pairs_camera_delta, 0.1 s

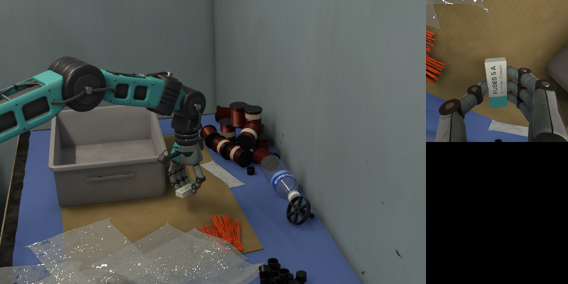R -61 111 1772, 1 91 42, -77 -25 58, 19, tips 0 -17 121, 19 17 123, 0 17 123, -19 17 123. Camera 877, -3 -91 -40

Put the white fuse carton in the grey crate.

position x=-2 y=-33 z=-15 rotation rx=-0.1 ry=+0.0 rz=+0.1 grip=-15 thumb thumb_x=+0 thumb_y=+12 thumb_z=-4 index index_x=+0 index_y=-6 index_z=-2 middle middle_x=+0 middle_y=-6 middle_z=-2 ring ring_x=+0 ring_y=-6 ring_z=-2
